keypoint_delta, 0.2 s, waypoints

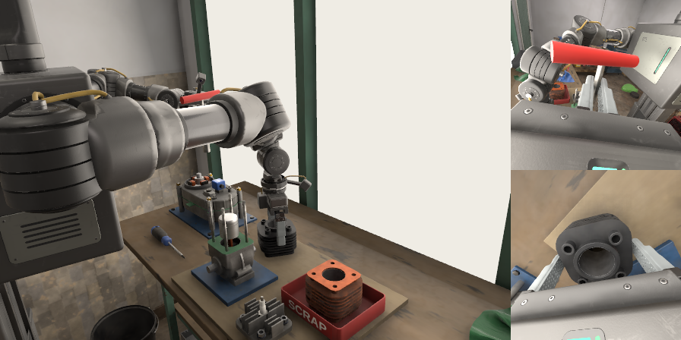R 26 497 922, 0 100 0, 16 0 -99, 110. L -153 172 1002, 25 0 -97, -97 0 -25, 9. Base. Camera 565, -2 32 95, 100 6 0

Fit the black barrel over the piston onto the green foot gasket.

R500510499500500502500501502 L500499499505501502496501500 B500500500
